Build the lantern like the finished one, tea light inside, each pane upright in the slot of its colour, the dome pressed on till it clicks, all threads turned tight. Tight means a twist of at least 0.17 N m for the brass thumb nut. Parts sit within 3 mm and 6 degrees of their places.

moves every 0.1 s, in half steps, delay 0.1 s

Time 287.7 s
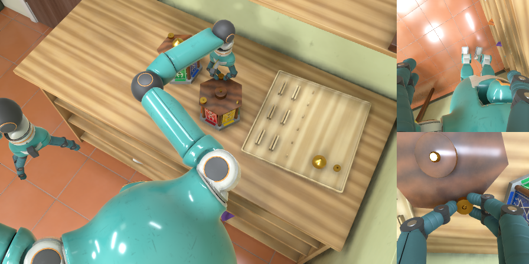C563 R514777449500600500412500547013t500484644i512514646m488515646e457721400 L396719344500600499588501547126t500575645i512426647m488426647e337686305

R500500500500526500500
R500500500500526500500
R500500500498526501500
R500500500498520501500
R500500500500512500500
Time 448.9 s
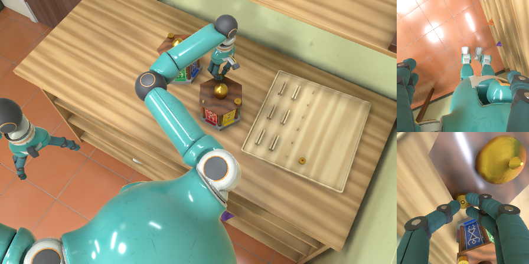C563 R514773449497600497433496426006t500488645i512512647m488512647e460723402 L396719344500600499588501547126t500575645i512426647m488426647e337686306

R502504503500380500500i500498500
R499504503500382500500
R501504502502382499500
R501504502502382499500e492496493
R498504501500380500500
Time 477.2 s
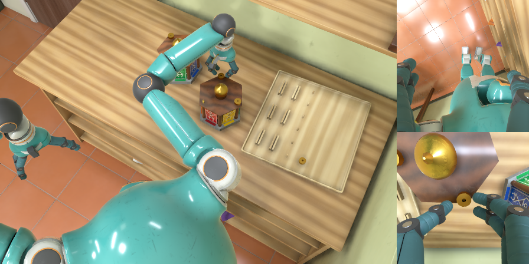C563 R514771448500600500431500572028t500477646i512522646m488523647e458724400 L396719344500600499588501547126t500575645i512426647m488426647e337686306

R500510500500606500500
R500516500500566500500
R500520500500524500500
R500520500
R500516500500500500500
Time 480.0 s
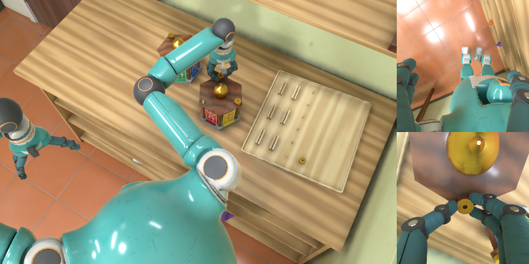C563 R514775449500600500404500470014t500485645i512517646m488516646e458727400 L396719344500600499588501547126t500575645i512426647m488426647e337686306

R500500500500440500500
hold
hold
hold
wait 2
R500496500
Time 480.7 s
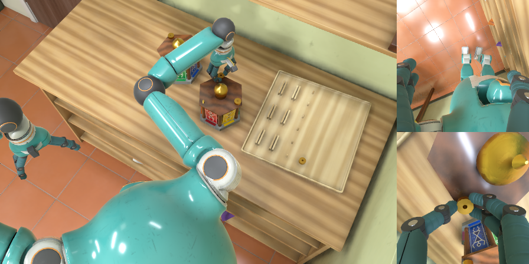C563 R514775449500600500415500447014t500485645i512517646m488516646e458728401 L396719344500600499588501547126t500575645i512426647m488426647e337686306

R500494500
R502492499
R502492499t500513495i500489496
R500490500
R500490500
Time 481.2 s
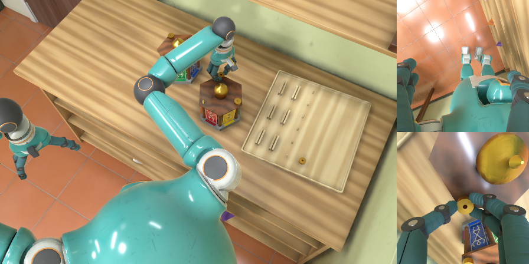C563 R514773449500600500415500447014t500485645i512517646m488516646e458726401 L396719344500600499588501547126t500575645i512426647m488426647e337686306

R500490500
R500492500
R500494500
hold
hold
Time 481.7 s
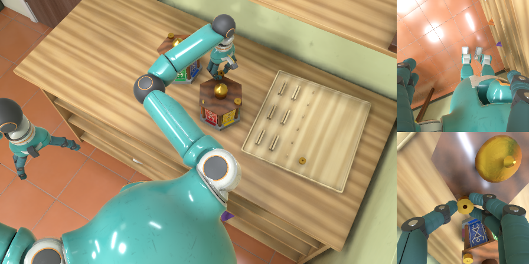C563 R514771449500600500415500447014t500485645i512517646m488516646e458725401 L396719344500600499588501547126t500575645i512426647m488426647e337686306

hold
R502478499
R504456495e502466499
R518442483e503440498
R534446467500502500500e508440498
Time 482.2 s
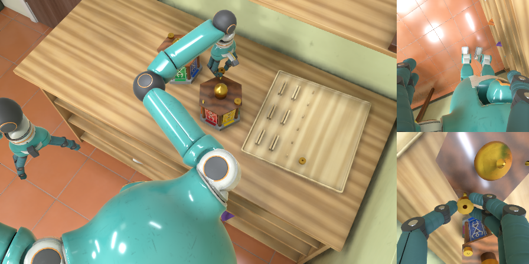C563 R516763447500600500415500447014t500485645i512517646m488516646e459718401 L396719344500600499588501547126t500575645i512426647m488426647e337686306

R547466454e511464503
R558490445500502500500e514486508
R572522433499504498500e521506516
R582534422
R586542418500504500500
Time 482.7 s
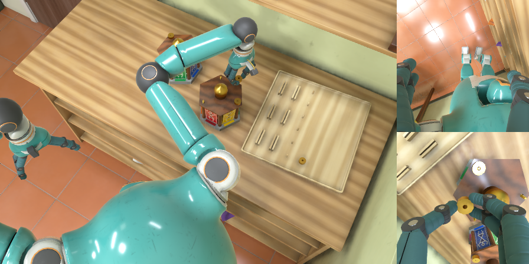C563 R533763431500600501414500449014t500485645i512517646m488516646e464715404 L396719344500600499588501547126t500575645i512426647m488426647e337686305

R586544418
R586546418499504498500
R586546418
R586546418497504499500
R587546415
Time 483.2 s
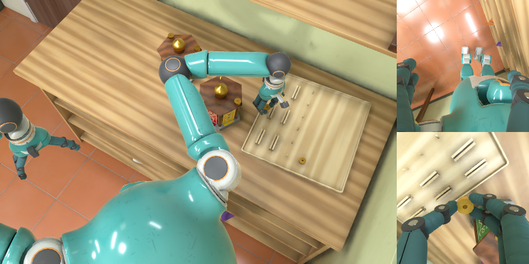C563 R557776409500600500412500452014t500485645i512517646m488516646e482720413 L396719344500600499588501547126t500575645i512426647m488426647e337686305

R586546418500504500500
R586546418
R587546415499504498500
R585546419499504498500
R585546419499504498500
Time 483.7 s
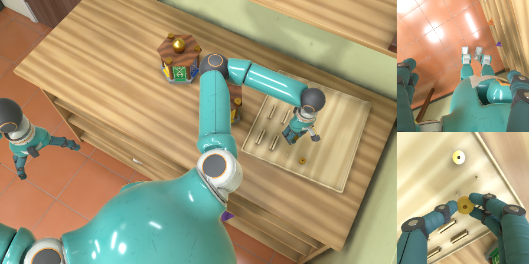C563 R583790384500600500411500455014t500485645i512517646m488516646e513726417 L396719344500600499588501547126t500575645i512426647m488426647e337686305

R583544420
R569542432500502500500
R551542449500504500500
R528538472
R510534490
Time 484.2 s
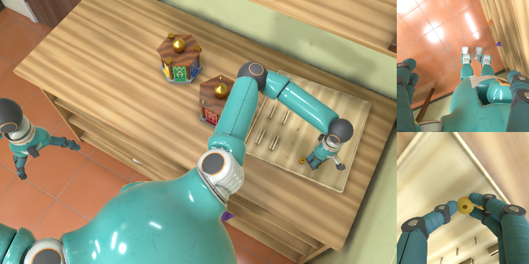C563 R597801371499600500410499457014t500485645i512517646m488516646e536731413 L396719344500600499588501547126t500575645i512426647m488426647e337686305

R502528499
R500522500
R500516500
R498510501
R498506501
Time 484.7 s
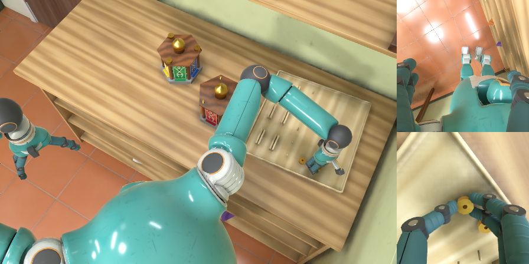C563 R597806370500600500410500457014t500485645i512517646m488516646e537733412 L396719344500600499588501547126t500575645i512426647m488426647e337686306

R500504500
Rt500512495i500488495
hold
hold
Rt500506498i500494498m500495499
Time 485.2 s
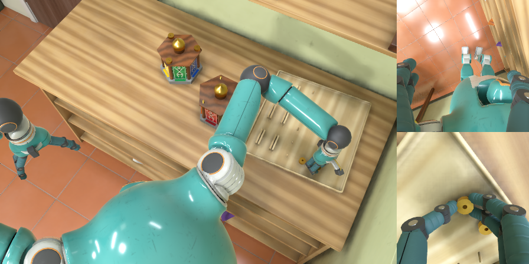C563 R597807370500600500410500457014t500485645i512516646m488516646e537733412 L396719344500600499588501547126t500575645i512426647m488426647e337686306

Rt500501500i500500501m500500501
Rt500499500i500502500m500502500
Rt500498500i500503500m500503500
Rt500497499i500504499m500503499
Rt500497500m500503500
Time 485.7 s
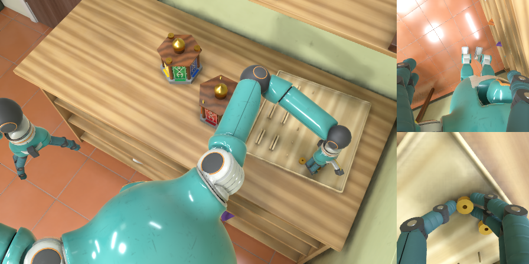C563 R597807370500600500410500457020t500482645i512519646m488519646e537733412 L396719344500600499588501547126t500575645i512426647m488426647e337686306

Rt500496500
Rt500496500i500501500
R500488500i500500501m500501500
R500468500i500500501m500501500
R491454505m500501500
R480452514
